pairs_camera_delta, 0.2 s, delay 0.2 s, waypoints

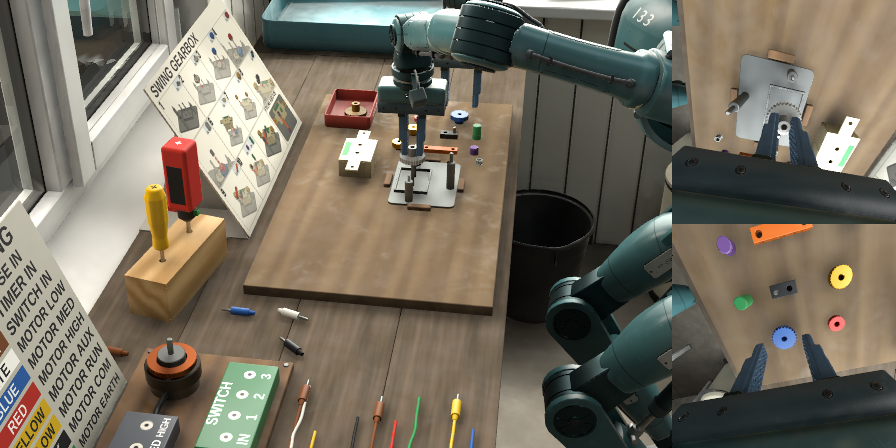R 238 -238 2055, 2 85 53, -98 -8 17, 46. L 131 -131 1837, 4 85 53, -98 -7 18, 15. Base. Camera 973, -2 -84 -54

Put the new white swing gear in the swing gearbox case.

R: position x=+0 y=+0 z=+0 rotation rx=+0.3 ry=+0.0 rz=-0.2 | L: position x=+1 y=+11 z=+7 rotation rx=-0.2 ry=-0.3 rz=-0.3 grip=-15 | base forward=+0 left=+0 turn_left=+0.0
